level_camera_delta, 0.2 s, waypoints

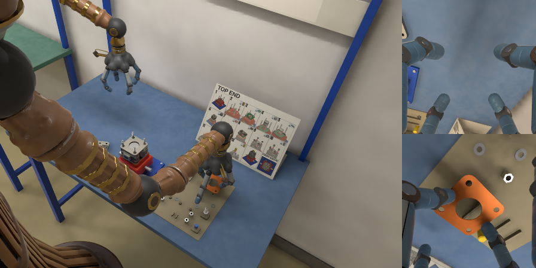R 144 1047 807, 1 100 1, -85 0 53, 63, tips 0 -41 177, 124 0 174, 0 42 177, -117 0 177. L -295 893 1223, 0 100 0, -57 0 82, 103, tips 0 61 179, 61 0 179, 0 -61 179, -61 0 179. Base. Camera 1108, 6 69 72, 100 -9 0

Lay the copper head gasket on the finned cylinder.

R490454503500500500485t500509497i506500496m500486495r501500500 L500500500500500500501t500500500i500500500m500500500r500500500 B500500500
